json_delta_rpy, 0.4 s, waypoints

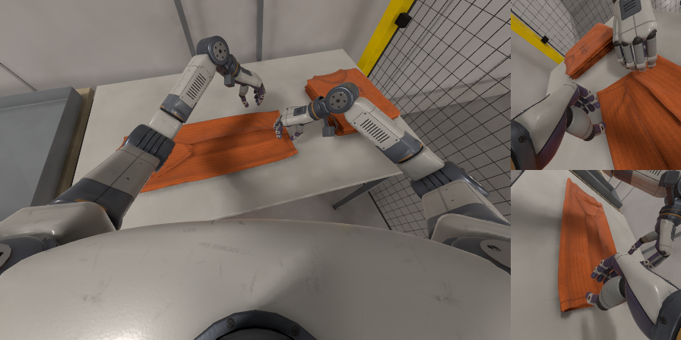R 511 -115 888, 5 6 -100, 23 97 7, 30, tips 15 24 125, 21 69 126, 4 69 126, -13 70 122, -28 72 109. L 646 12 922, 0 -2 -100, -31 95 -2, 30, tips 15 -24 124, 21 -69 125, 4 -70 125, -13 -70 122, -27 -72 110. Base. Head 0 63. Camera 113 0 1393, 45 0 -89, 0 -100 0

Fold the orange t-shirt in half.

{"right": {"position": {"x": -24.4, "y": -5.6, "z": -19.3}, "rotation": {"roll": -1.7, "pitch": 2.0, "yaw": 22.8}, "grip": 0.30, "index": {"index_x": 0.0, "index_y": -0.9, "index_z": -0.5}, "middle": {"middle_x": 0.0, "middle_y": -0.7, "middle_z": -0.3}, "ring": {"ring_x": 0.0, "ring_y": 0.5, "ring_z": 0.0}, "little": {"little_x": 0.1, "little_y": -0.2, "little_z": 0.0}}, "left": {"position": {"x": 19.1, "y": -72.5, "z": -45.3}, "rotation": {"roll": -0.2, "pitch": -0.5, "yaw": -3.7}, "thumb": {"thumb_x": 0.0, "thumb_y": 0.3, "thumb_z": 0.0}, "index": {"index_x": 0.3, "index_y": 0.5, "index_z": 0.1}, "middle": {"middle_x": 0.0, "middle_y": 0.2, "middle_z": 0.6}, "ring": {"ring_x": 0.0, "ring_y": 0.1, "ring_z": 0.0}, "little": {"little_x": 0.1, "little_y": 0.2, "little_z": 0.0}}, "head": {"pan": -0.1, "tilt": -0.1}}
